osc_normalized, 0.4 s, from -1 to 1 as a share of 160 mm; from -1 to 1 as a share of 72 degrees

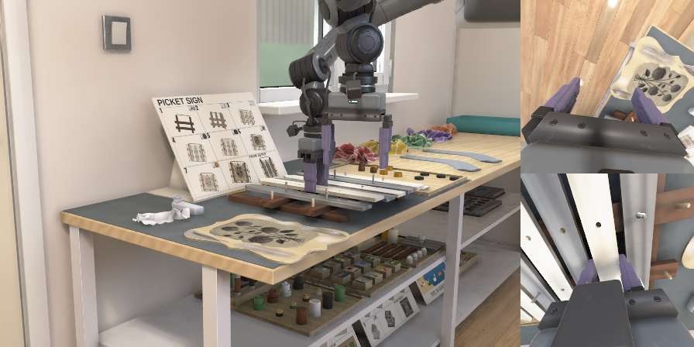R 400 -47 55, -1 0 -100, 43 90 0, 42. L 278 305 182, 0 0 -100, 98 -18 0, 94. Base. Camera 195 1369 354, 24 -95 -19, -97 -24 0

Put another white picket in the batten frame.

[-0.001, -0.002, -0.054, 0.000, 0.000, 0.000, 0.36, 0.000, 0.000, 0.000, 0.000, 0.000, 0.000, -1.00, 0.000, 0.000, 0.000]
